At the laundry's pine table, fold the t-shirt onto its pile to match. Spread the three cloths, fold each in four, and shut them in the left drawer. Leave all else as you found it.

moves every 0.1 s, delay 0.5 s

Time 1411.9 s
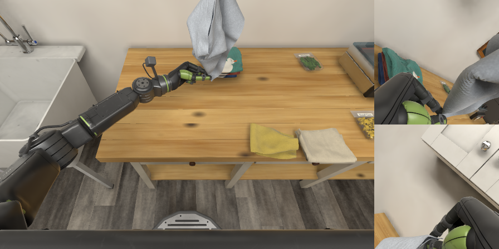C557 R516536362477587544454450573000t515538625i516553626m506545563r490543556l478542551e604535290 L518605364598509483483500402000t515461625i516447626m507456563r490458556l478458551e417599288 E500556

R528509493494496510500 L471480499508502510500
R524510493494496510500 L474480498508502510500
R521511493494496511500 L477478498508502510500e489477504
R517511494494496511500e506512491 L481478498508502509500e492477505
R513511495495496510500 L484477498508502509500e495478505
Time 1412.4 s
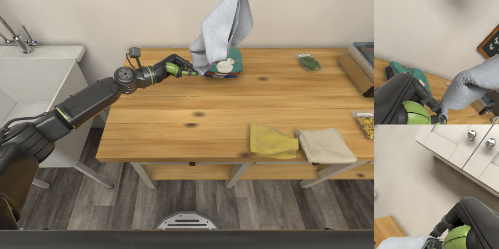C557 R530540359461585535457449575000t515538625i516553626m506545563r490543556l478542551e617544280 L504600365595525482479509403000t515461625i516447626m507455563r490457556l478458551e404588288 E500556

R508511495495496507500 L487476496508502509500e497482504
R504514494496496504500 L489474496509501509500e496480503
R502515494496497502500 L491473495510500509500e497479504
R502515494497497502500 L492470494510500509500
R502516494497497502500 L493468493510500508500
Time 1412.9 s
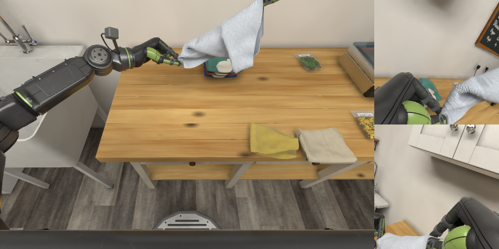C557 R540544356444580524462450578000t515538625i516553626m506545563r490543556l478542551e623550271 L492590365589542484474518405000t515461625i516447626m507455563r490457556l478458551e395577287 E500556

R502518494497496501500 L494467492510500508500
R502518495497496501500 L494466492511499508500
R501518495497497501500 L495466492511500508500
R501517494497497501500 L496466492510500509500
R500517494497496501500 L497465492510500509500
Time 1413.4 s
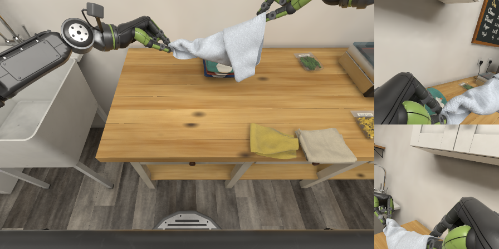C557 R543552354437576515461452579000t515538625i516553626m506545563r490543556l478542551e625554268 L486577364580559491469529409000t515461625i516447626m507455563r490457556l478458551e390564286 E500556

R500516495497496501500 L499466492510500508500e504479503
R499515496497497501500 L500467493510499507500e505482504
R497513496497498501500 L501468493511499506500e506483504
R493512496497499501500 L502468493511499505500e506485504
R487513497496499501500 L502469493510498505500e507487505
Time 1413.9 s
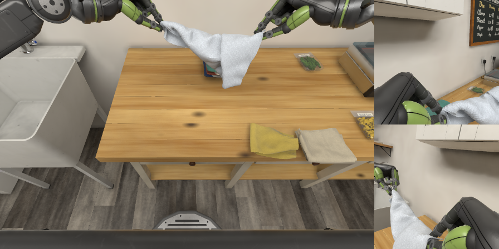C557 R544561351434575506457456579000t515538625i516553626m506545563r490543556l478542551e626558266 L482560362570571504464541416000t515461625i516447626m507455563r490457556l478458551e386553284 E500556

R483511498496499501500 L504469493510498505500
R479513498496499501500 L506470493511498505500
R476512498497499501500 L508469493511498504500
R476509498497499500500 L507472493509498503500
R478507498497499500500 L507476494508499503500
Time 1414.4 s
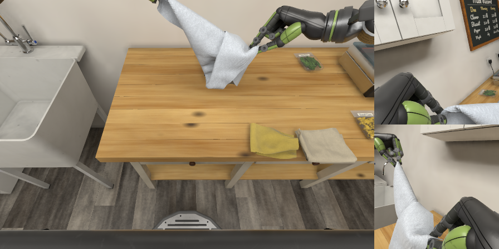C557 R543569350433574499454460579000t515538625i516553626m506545563r490543556l478542551e625561267 L482542360560577520459551424000t515461625i516447626m507455563r490457556l478458551e386541283 E500556

R484505499498500500500 L505483495506499503500
R490505499 L503488496504499502500
R495503498 L501493497
R498501498500500500500 L500497497501500500500
hold
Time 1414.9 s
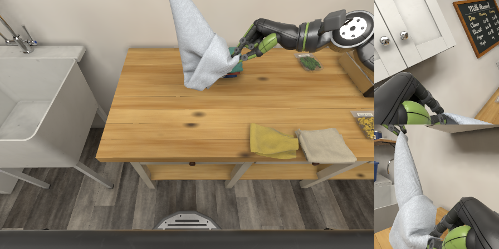C557 R530575349431572491453465581000t515538625i516553626m506545563r490543556l478542551e621564274 L485525358553576537457562434000t515461625i516447626m507455563r490457556l478458551e389533283 E500556

hold
R501501498 L500499498
Rt502515495i503485494m500500502r500499501l500500501
Rt501499498i500502499m500499506r500498504l501497503
Rt500486499i498517500m500497508r500499506l501498505
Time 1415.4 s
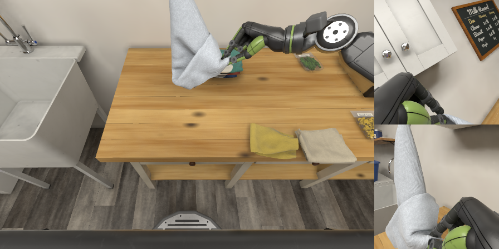C557 R526576349431572490453466581000t515538625i516553626m506545563r490543556l478542551e619564275 L486521358550576542456564437000t515461625i516447626m507455563r490457556l478458551e390531284 E500556

Rt500483499i497519499m500499508r500498508l501498507
Rt500485500i499516499m500500506
Rt500493500i500506499m500500502l500500503
Rt500498500i500501500m500501501r500500502
hold
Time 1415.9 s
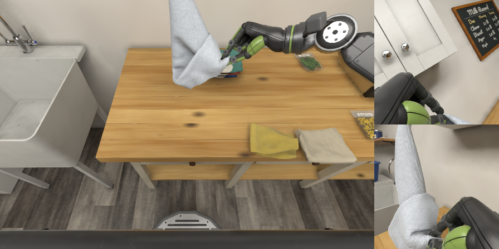C557 R526577349431572490453466581000t515538625i517554626m506544565r490542557l478541552e619564275 L486521358550576542456564437000t515461625i516447626m507455563r490457556l478458551e390531284 E500556

hold
hold
hold
hold
hold
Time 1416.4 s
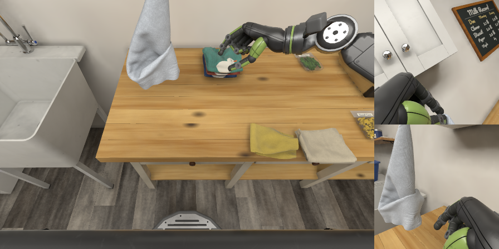C557 R527577349431572490453466581022t515521624i515573625m507543574r490540566l479539559e620564275 L486521358550576542456564437000t515461625i516447626m507455563r490457556l478458551e390531284 E500556

hold
hold
R503501497500499499500
R506503496501498499500
R511506495502497498500e499502501
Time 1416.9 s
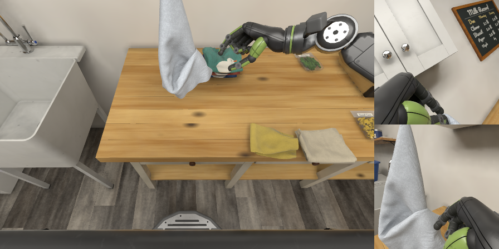C557 R527577349431572490453466581022t515521624i515572625m507544574r490540566l479539559e620564275 L486521358550576542456564437000t515461625i516447626m507455563r490457556l478458551e390531284 E500556

R515508493502495497500
R518508492503494496500
R520510491503494496500
R521511491503493496500
R521511491503493496500
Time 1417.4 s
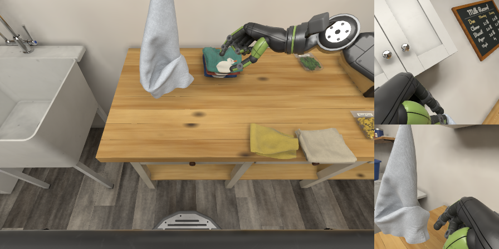C557 R528577349432573490451466580022t515521624i515572625m507544574r490540566l479539559e620565274 L486521358550576542456564437000t515461625i516447626m507455563r490457556l478458551e390531284 E500556

R519510492503494496500
R515507493503495497500
R511506494502496498500
R507504496501498498500
R503502497
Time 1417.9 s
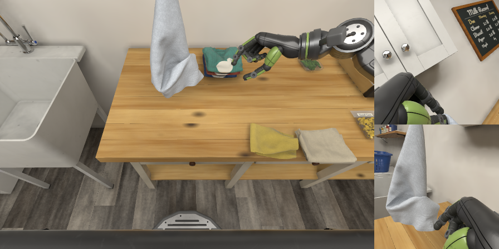C557 R538582345438577487441465573022t515521624i515572625m507544574r490540566l479539559e623566270 L486521358550576542456564437000t515461625i516447626m507455563r490457556l478458551e390531284 E500556

hold
hold
hold
hold
hold
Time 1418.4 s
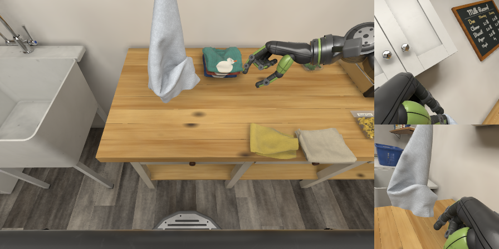C557 R546586343443581485434466567022t515521624i515572625m507544574r490540566l479539559e624566267 L486521358550576542456564437000t515461625i516447626m507455563r490457556l478458551e390531284 E500556

hold
hold
hold
hold
hold
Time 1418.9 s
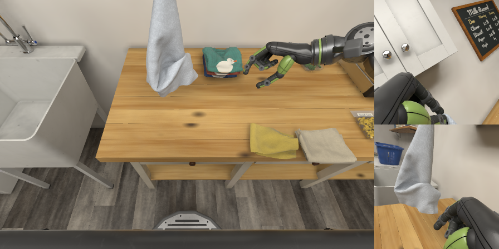C557 R546587343444581485434466567022t515521624i515572625m507544574r490540566l479539559e624566266 L486521358550576542456564437000t515461625i516447626m507455563r490457556l478458551e390531284 E500556

hold
hold
hold
hold
hold
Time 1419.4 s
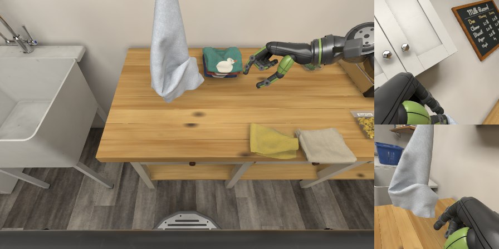C557 R546587343444581485434466567022t515521624i515572625m507544574r490540566l479539559e624566266 L486521358550576542456564437000t515461625i516447626m507455563r490457556l478458551e390531284 E500556

hold
hold
hold
hold
hold
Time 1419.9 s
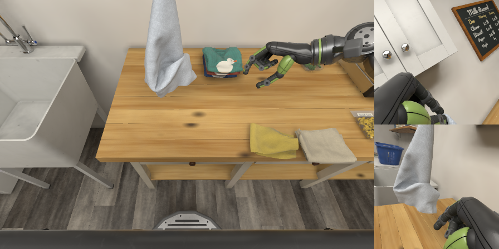C557 R546587343444581485434466567022t515521624i515572625m507544574r490540566l479539559e624566266 L486521358550576542456564437000t515461625i516447626m507455563r490457556l478458551e390531284 E500556

hold
hold
hold
hold
hold
